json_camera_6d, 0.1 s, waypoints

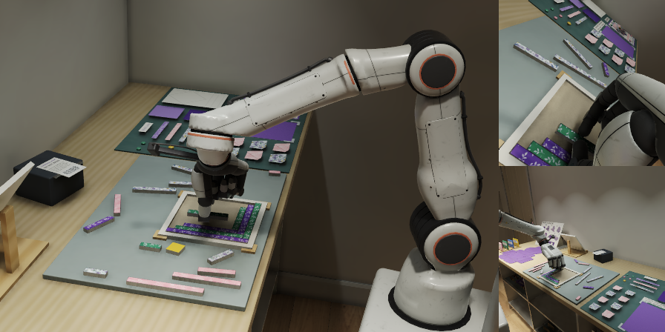R -93 108 1475, -7 89 44, 13 -43 89, 0, tips 25 51 155, 26 81 157, 9 64 89, -15 60 80, -31 60 72. Base. Camera 782, 6 -90 -43
{"arm": {"position": [-0.093, 0.108, 1.475], "rotation": [-0.989, -0.121, 0.081, 0.126, -0.431, 0.893], "gripper": 0.000, "thumb": [0.025, 0.051, 0.155], "index": [0.026, 0.081, 0.157], "middle": [0.009, 0.064, 0.089], "ring": [-0.015, 0.060, 0.080], "little": [-0.031, 0.060, 0.072]}, "base": [0.000, 0.000, 0.000]}

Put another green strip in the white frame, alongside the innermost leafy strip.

{"arm": {"position": [-0.087, 0.116, 1.477], "rotation": [-0.977, -0.137, 0.164, 0.207, -0.418, 0.885], "gripper": 0.000, "thumb": [0.025, 0.057, 0.153], "index": [0.027, 0.076, 0.154], "middle": [0.009, 0.063, 0.089], "ring": [-0.015, 0.061, 0.080], "little": [-0.030, 0.059, 0.074]}, "base": [0.000, 0.001, 0.000]}
